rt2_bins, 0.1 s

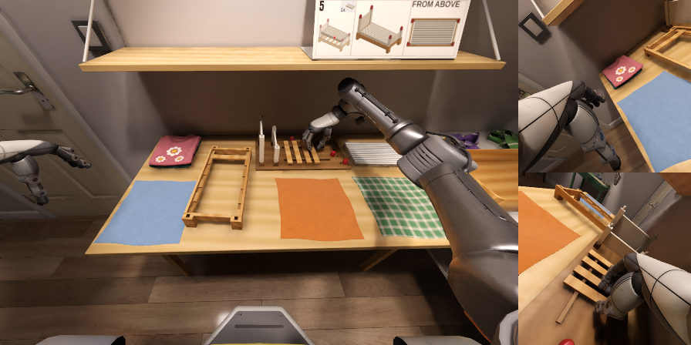R 754 -242 828, 0 1 -100, -2 100 1, 23, tips 15 31 134, 25 70 135, 6 70 135, -11 71 131. L 432 496 960, 0 0 -100, -100 0 0, 104, tips 9 10 133, 25 -112 135, 6 -113 135, -11 -113 131. Base. Head 0 45. Camera 136 1 1287, 70 0 -71, 0 -100 0

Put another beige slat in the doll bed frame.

0 128 128 127 128 128 128 198 128 128 128 128 128 128 128 128 128 128 128 128 128 128 128 128 128 128 0 128 128 128 128 128 128 128 128 128 128 128 128 128 128 128 128 128
